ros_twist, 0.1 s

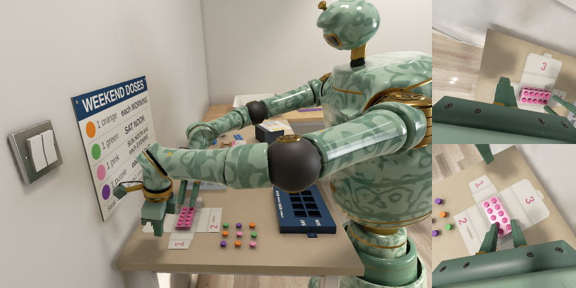R 628 125 844, 21 45 -87, 95 -29 8, 28. L 669 278 855, 18 -16 -97, 0 -99 16, 0. Base. Camera 434 831 1283, 12 -93 -34, -99 -10 -8

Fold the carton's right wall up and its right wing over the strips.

right_twist: {linear: {x: 0.019, y: -0.076, z: -0.009}, angular: {x: -0.01, y: 0.06, z: -0.96}}
right_gripper: {position: 0.015}
left_twist: {linear: {x: 0.013, y: -0.069, z: -0.011}, angular: {x: -0.03, y: 0.08, z: 0.03}}
left_gripper: {position: 0.004}
cmd_vel: {linear: {x: 0.000, y: 0.000}, angular: {z: 0.00}}
